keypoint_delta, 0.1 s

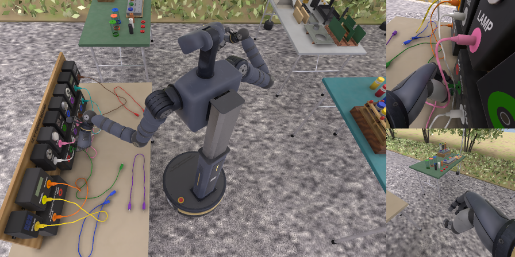R 201 941 1292, -51 85 -15, -28 0 96, 13, tips 15 27 124, 16 67 126, 6 43 74, -10 40 66, -22 39 60. L -617 1202 657, -65 75 -7, -32 -19 93, 0, tips 9 -38 122, 15 -61 126, 6 -45 62, -10 -43 56, -22 -41 51. Base. Camera 2057, 5 82 56, 100 -6 0

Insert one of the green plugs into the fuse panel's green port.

R497500500500500504502500496t500500500i500500499m500500500r500500500l500500500 L488501502498498502498499502t508480492i505525490m500500500r500500500l500500500 B500500500
